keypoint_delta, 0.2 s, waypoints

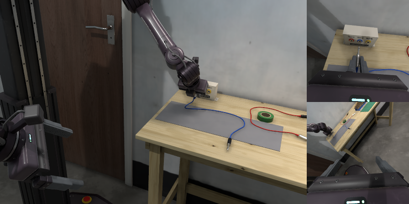R -155 372 476, 59 62 52, 34 39 -85, 110. L 199 544 1150, 29 71 64, 91 0 -41, 11. Base. Camera 1379, 1 46 89, 100 -3 0

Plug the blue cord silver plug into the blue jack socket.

R500500500500500500500500500 L502502504491499504511499495 B500500500
